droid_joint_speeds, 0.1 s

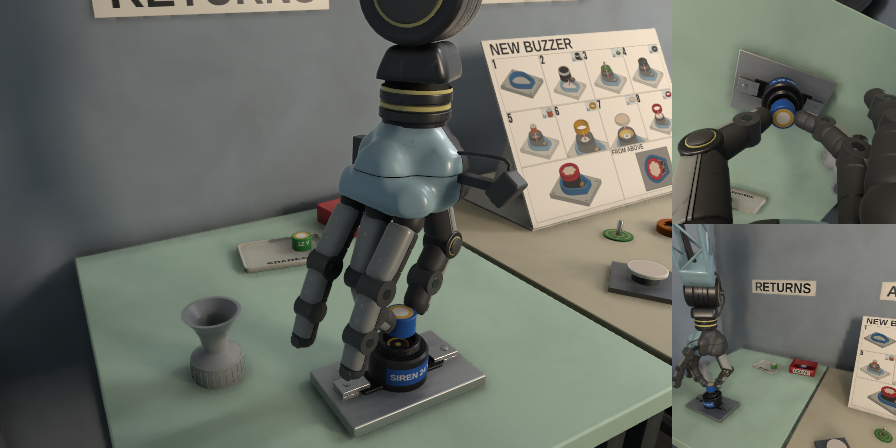R joints 65 35 68 137 -50 40 -68, 481 -40 95, -1 4 -100, -34 94 4, 23, tips 0 -25 175, 30 95 177, 0 21 177, -30 95 176. Torso joints 477. Camera 90 199 374, 84 -37 -39, -41 -91 -2

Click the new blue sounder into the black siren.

[-0.08, 0.05, -0.13, 0.00, -0.09, -0.05, 0.05, 0.95, 0.000, 0.000, 0.000, 0.000, 0.000, 0.000, 0.000, 0.000, 0.000, 0.000, 0.000, 0.000, 0.000]
